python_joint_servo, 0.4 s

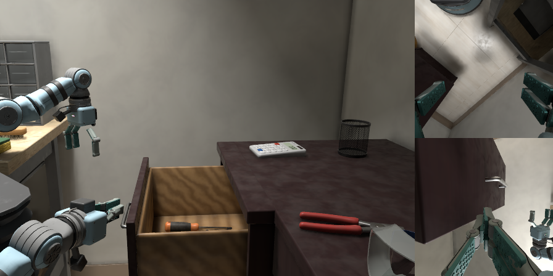R joints -24 15 136 32 -33 -16, 391 -167 197, 92 36 -19, -36 93 0, 0. L joints 69 0 46 0 -115 0, 552 212 218, 0 0 -100, 0 100 0, 120. Torso joints 125. Camera -46 -790 554, 74 62 -25, 64 -77 1
right.servo_j([-0.417, 0.270, 2.376, 0.563, -0.574, -0.280])
right.gripper.move(0.000)
left.servo_j([1.211, 0.000, 0.796, -0.001, -2.008, -0.001])
left.gripper.move(0.120)
torso.move(0.125)

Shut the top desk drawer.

right.servo_j([-0.410, 0.184, 2.283, 0.475, -0.495, -0.288])
left.servo_j([1.211, -0.001, 0.794, -0.002, -2.006, 0.000])
